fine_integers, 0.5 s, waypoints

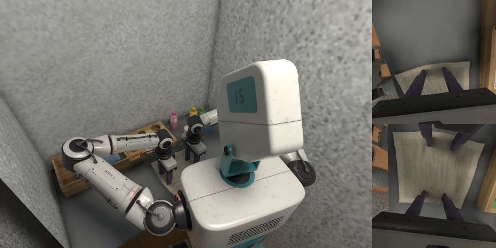R 386 5 816, 1 1 -100, 96 28 1, 54. L 342 150 816, 1 -1 -100, 96 27 0, 54. Base. Camera -228 284 1666, 70 -27 -66, -33 -94 4
38552,497,81595,18896,25087,129,5430,34242,15021,81572,18903,24952,-64,5431,0,0,0

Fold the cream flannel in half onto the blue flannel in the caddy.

38551,496,81308,18892,25088,104,4850,34157,15239,81284,18950,25022,-50,5032,-2,3,-2
